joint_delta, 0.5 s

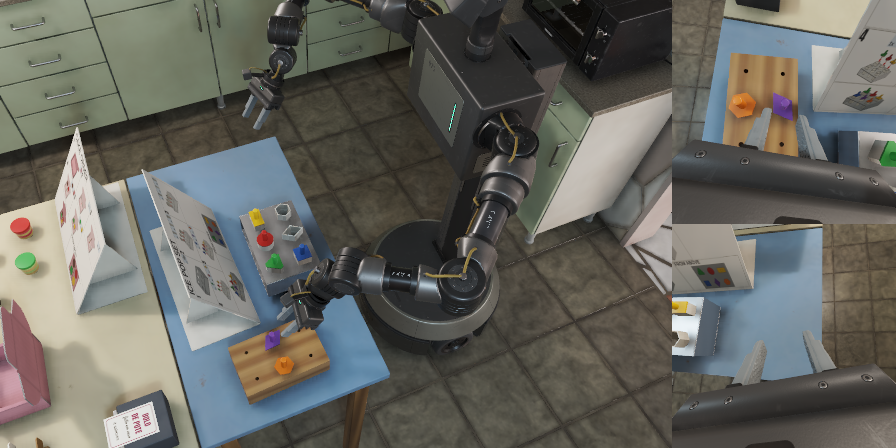R joints 96 54 -100 118 -58 -25 -48, 579 -292 186, 56 17 -81, 28 -96 0, 52. L joints 80 49 -84 88 -57 -24 -65, 686 363 139, 57 -4 -82, -8 -100 0, 35. Torso joints 745. Camera 819 1013 1501, -21 -53 -82, -94 35 2

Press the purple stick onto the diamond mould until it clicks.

R500501500502499499501500 L462449485388575518429500
